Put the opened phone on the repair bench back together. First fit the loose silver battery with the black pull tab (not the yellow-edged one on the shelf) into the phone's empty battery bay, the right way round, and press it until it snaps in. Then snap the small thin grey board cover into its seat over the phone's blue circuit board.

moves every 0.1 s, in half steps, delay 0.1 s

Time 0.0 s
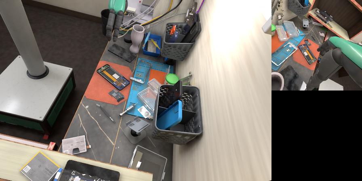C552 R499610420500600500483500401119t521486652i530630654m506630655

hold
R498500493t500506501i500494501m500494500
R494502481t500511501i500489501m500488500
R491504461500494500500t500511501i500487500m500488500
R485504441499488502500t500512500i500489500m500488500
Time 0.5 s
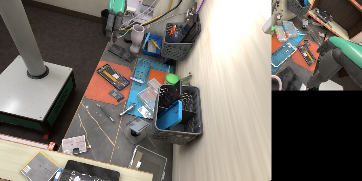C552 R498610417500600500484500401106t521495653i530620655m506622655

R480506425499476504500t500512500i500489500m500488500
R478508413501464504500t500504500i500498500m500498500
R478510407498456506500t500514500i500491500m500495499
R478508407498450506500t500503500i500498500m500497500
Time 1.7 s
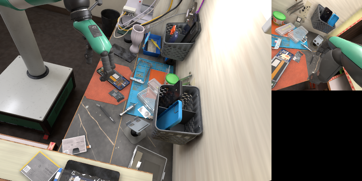C552 R484616357493599488578498438077t521509653i530607655m506607654

R475508410493450502500
R475508410493450502500
R475510410494450500500
R476510408494450500500
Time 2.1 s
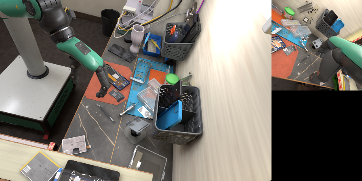C552 R480618336497598481596497472077t521509653i530607655m506607654

R475516410492450499500
R476524413492450499500
R479544422494454498500
R484562433496462499500
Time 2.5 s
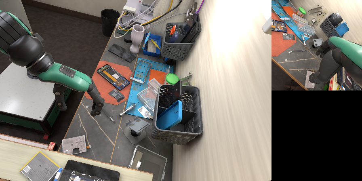C552 R476624317506597476599496509077t521509653i530607655m506607654

R488570445496476499500
R491568454498488499500
R492556463
R493542468
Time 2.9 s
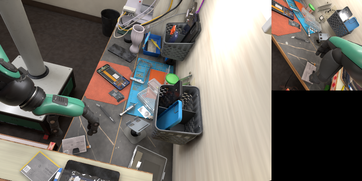C552 R474637307510597476598495521077t521509653i530607655m506607654

R496528475498500499500
R499518480
R498510489
hold
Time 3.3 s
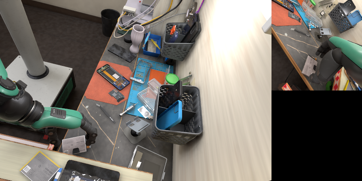C552 R473643302510597476598495521077t521509653i530607655m506607654

hold
hold
R502500501
R504510499
R508520496
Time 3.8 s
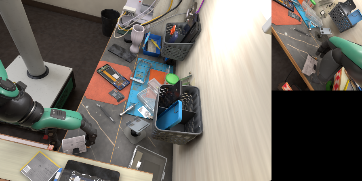C552 R474644302510596476598495521077t521509653i530607655m506607654

R507522498
R503518499
R500516500500502500500
R501512498
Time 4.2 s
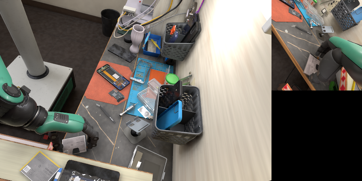C552 R474649301510597476598495521077t521509653i530607655m506607654

hold
hold
hold
R500500500t499500500i500495500m500494500
R500498500t499500500i500489500m500489500
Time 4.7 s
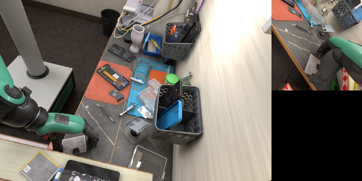C552 R475649301509597476598496520077t521508653i530606655m506606654

Rt499500500i500489500m500488500
R500498500t501500500i500489500m500489500
Rt501508500i500498500m500501500
Rt501511500i500498500m500502500
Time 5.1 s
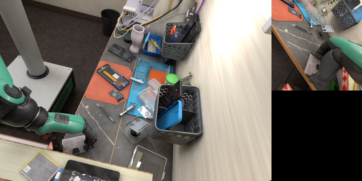C552 R475649301510597476598495521065t521508653i530594655m506593654

R500500500t500511500i500498500m500501500
Rt500510499i500496499m500497499
Ri500495499
Rt501506500m500498500
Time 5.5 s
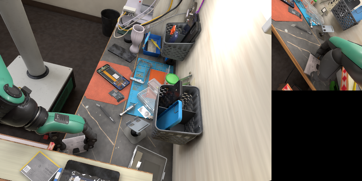C552 R475649301510597476598496521055t521519653i530594655m506593654

Rt501507500i500494499
Rm500499500
R500498500t501508499i500493499m500499499
R501490504t501509499m500498499
R501478509t501510499i500492499
R505464521t501511499i499491499
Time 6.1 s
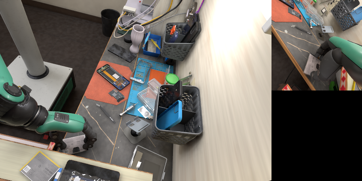C552 R475647302510597476598495520053t521519653i530595655m506591653

R512456538
R521460567500506500500
R525474590500514500500
R530488600500526500500
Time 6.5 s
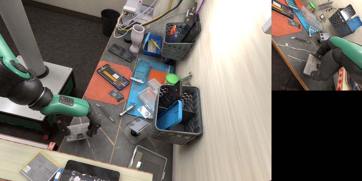C552 R478639313509596475598495517053t520520653i530595655m506591653

R531496603500538500500
R531498603500542500500
R529498602500544500500
R530498600500544500500
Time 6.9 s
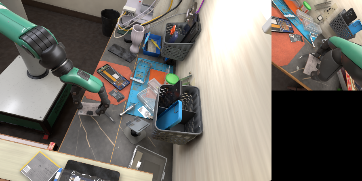C552 R483638336501596474599496489053t520520653i530595655m506591653

R532498601500544500500
R532498601500544500500
R530498600500542500500
R530498600500542500500
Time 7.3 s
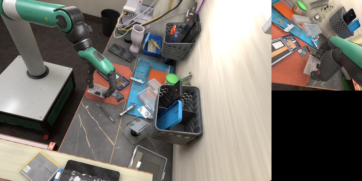C552 R490637361491596475588496453053t520520653i530595655m506591653

R529498597500542500500
R527504590500534500500
R523514578500524500500
R519522560500514500500
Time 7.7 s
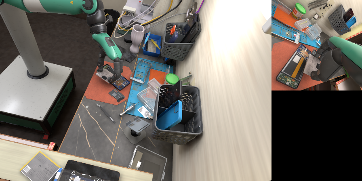C552 R494638379486596477574495433053t520520653i530595655m506591653

R514526545
R509522529
R503516516
R502508507
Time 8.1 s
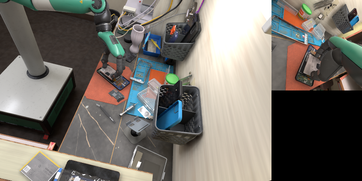C552 R497643388485596478571495430053t520520653i530595655m506591653

hold
hold
hold
R501506496
R502510494502502501500
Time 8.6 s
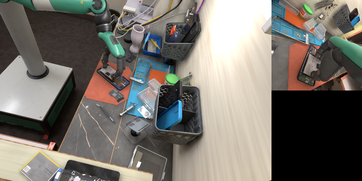C552 R497644388485596478571495430053t520520653i530595655m506591653

R504510495
R503510497
R501510498
R500506500
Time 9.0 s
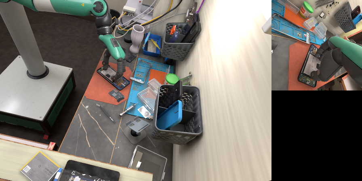C552 R497646388484596479571496429053t520520653i530595655m506591653

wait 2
R500502500
Rt502507499i500494499m500502501
R500500500t502500500i500501500m500507501
R500498500t502496500i500505500m500509501
R500494500t501495500i500506500m500508501
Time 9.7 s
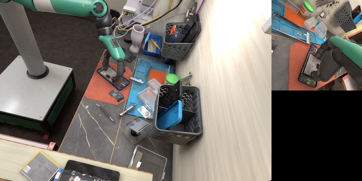C552 R498647387485597479571496429055t521520653i530596655m506595654

R500490500
R500492500t500498500i500502500
hold
hold
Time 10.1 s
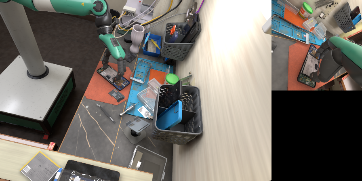C552 R498645387485597479571496429065t521515653i530601655m506601655

hold
Rt500504500i500497500m500497500
R500500500t500506500i500492500m500491500
R500502500i500490500m500494500
R498502499t500504500i500495500m500494500
R498504499t500504500i500496500m500496500
R500506500
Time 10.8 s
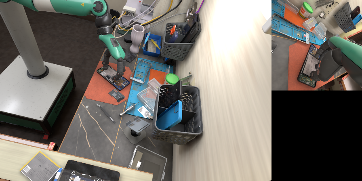C552 R497646387485597479571496429051t522521653i529592655m506593655

R500506500t500504500
R500506500t500502500i500498500m500499500
R500512500t501508499i500494499m500497499
R498516499t501514498i500491498m500495498
